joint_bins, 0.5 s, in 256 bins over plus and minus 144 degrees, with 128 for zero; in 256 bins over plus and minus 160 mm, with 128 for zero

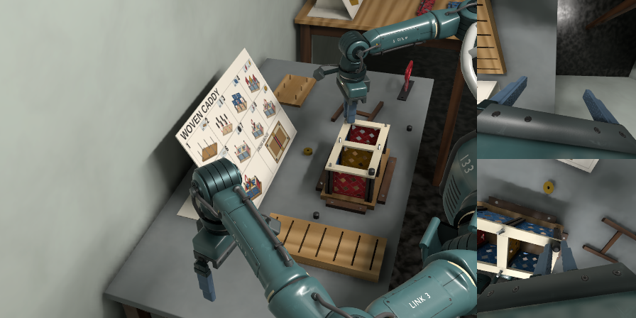R joints 112 50 -111 98 -76 84 4, 475 -256 117, 0 0 -100, 66 -75 0, 18. L joints 130 70 -113 98 105 -103 27, 417 398 214, 0 0 -100, 0 100 0, 110. Torso joints 281. Base. Camera 31 855 954, 46 -62 -63, -83 -55 -8

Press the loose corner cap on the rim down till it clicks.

129 128 129 128 129 129 128 53 128 128 128 128 128 128 128 255 128 128 128 128
